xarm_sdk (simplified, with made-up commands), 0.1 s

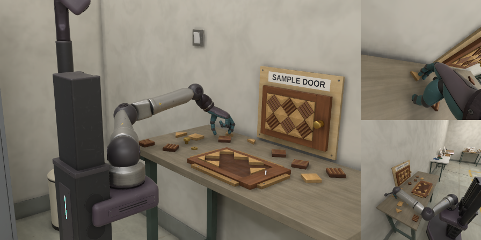R 705 177 825, 7 -5 -100, 82 -56 9, 53, tips 15 13 124, 24 83 125, 7 80 125, -10 40 66, -22 39 60. Base. Camera -620 -1150 1377, 61 75 -26, 78 -63 0
arm.set_servo_cartesian([704.7, 176.9, 824.8, 175.0, 0.0, 55.5])
arm.set_gripper_position(472)
arm.move_thumb(15.3, 13.4, 124.1)
arm.move_index(24.5, 83.3, 125.2)
arm.move_middle(6.5, 80.1, 125.3)
arm.move_ring(-10.1, 40.2, 66.0)
arm.move_little(-21.7, 38.9, 59.7)
base.move(0.0, 0.0, 0.0)

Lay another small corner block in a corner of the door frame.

arm.set_servo_cartesian([689.1, 176.9, 826.9, 175.6, 0.2, 55.4])
arm.set_gripper_position(448)
arm.move_thumb(15.3, 13.5, 124.2)
arm.move_index(23.5, 77.3, 126.0)
arm.move_middle(6.6, 79.8, 125.3)
arm.move_ring(-10.2, 39.4, 65.4)
arm.move_little(-21.0, 39.5, 58.9)
